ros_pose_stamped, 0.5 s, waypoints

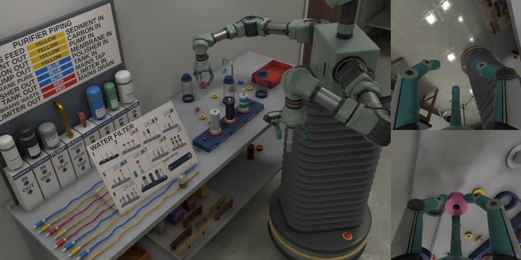R 580 -409 875, 0 -1 -100, -62 79 0, 37, tips 0 -26 146, 23 13 146, -23 13 146. L 346 433 1122, 1 0 -100, 64 -77 1, 69, tips 0 43 147, 37 -21 147, -37 -21 147. Base. Camera 694 1498 2017, -2 -80 -60, -100 8 -6
right_pose: {position: {x: 0.5805, y: -0.4094, z: 0.8748}, orientation: {x: 0.328, y: -0.945, z: 0.002, w: 0.001}}
right_gripper: {position: 0.0370}
right_thumb: {thumb_x: 0.0000, thumb_y: -0.0257, thumb_z: 0.1462}
right_index: {index_x: 0.0235, index_y: 0.0134, index_z: 0.1463}
right_middle: {middle_x: -0.0231, middle_y: 0.0135, middle_z: 0.1459}
left_pose: {position: {x: 0.3457, y: 0.4330, z: 1.1218}, orientation: {x: 0.940, y: 0.342, z: 0.003, w: 0.002}}
left_gripper: {position: 0.0693}
left_thumb: {thumb_x: 0.0000, thumb_y: 0.0429, thumb_z: 0.1465}
left_index: {index_x: 0.0368, index_y: -0.0214, index_z: 0.1468}
left_middle: {middle_x: -0.0367, middle_y: -0.0214, middle_z: 0.1468}
base: {forward: 0.0000, left: 0.0000, turn_left: 0.000}

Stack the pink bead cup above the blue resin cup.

right_pose: {position: {x: 0.5054, y: -0.2549, z: 0.9743}, orientation: {x: 0.328, y: -0.945, z: 0.002, w: 0.001}}
right_gripper: {position: 0.0222}
right_thumb: {thumb_x: 0.0000, thumb_y: -0.0182, thumb_z: 0.1433}
right_index: {index_x: 0.0132, index_y: 0.0080, index_z: 0.1423}
right_middle: {middle_x: -0.0139, middle_y: 0.0081, middle_z: 0.1420}
left_pose: {position: {x: 0.3457, y: 0.4335, z: 1.1216}, orientation: {x: 0.940, y: 0.342, z: 0.003, w: 0.002}}
left_gripper: {position: 0.0699}
left_thumb: {thumb_x: 0.0000, thumb_y: 0.0427, thumb_z: 0.1470}
left_index: {index_x: 0.0370, index_y: -0.0216, index_z: 0.1468}
left_middle: {middle_x: -0.0370, middle_y: -0.0216, middle_z: 0.1468}
base: {forward: -0.0001, left: -0.0001, turn_left: 0.000}
